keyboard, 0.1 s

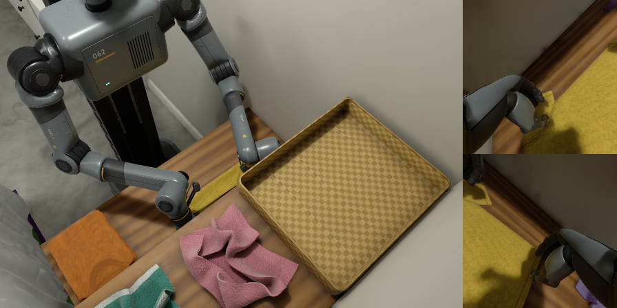R -66 1158 332, 0 100 0, 66 0 -75, 30, tips 17 24 124, 26 70 124, 6 71 124, -15 71 121. L 171 1159 461, -1 100 0, -47 0 88, 28, tips 17 -27 123, 26 -70 124, 6 -72 124, -15 -73 121. Base. Camera 2010, 2 87 49, 100 -2 0

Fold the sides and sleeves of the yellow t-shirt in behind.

R> d6 f2 s6 x1 thumb 0 -1 0 index 0 -1 0 ring 0 -1 0 L> d9 f2 s6 e2 x3 index 0 1 1 middle 0 1 0 ring 0 1 0
